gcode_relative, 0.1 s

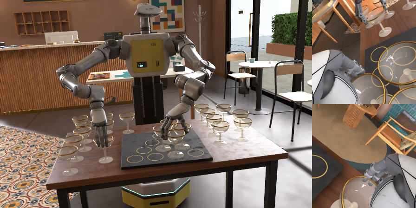R 746 -292 108, 0 0 -100, 100 8 0, 81, tips 11 4 134, 25 100 136, 7 101 135, -11 96 131. L 791 38 122, 2 0 -100, -33 94 -1, 103, tips 9 9 133, 25 -110 136, 7 -111 135, -12 -111 131. Base. Camera 1973 -175 609, -96 11 -27, 13 99 -6

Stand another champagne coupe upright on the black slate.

T1 G91 G1 X0.3 Y1.4 Z6.1 A0.0 B0.0 C0.0 S65.7
T1 M100 (thumb) 0.0 -2.1 0.5
T1 M100 (index) 0.0 1.0 0.0
T1 M100 (middle) 0.0 1.3 0.0
T2 G91 G1 X-2.6 Y2.7 Z12.7
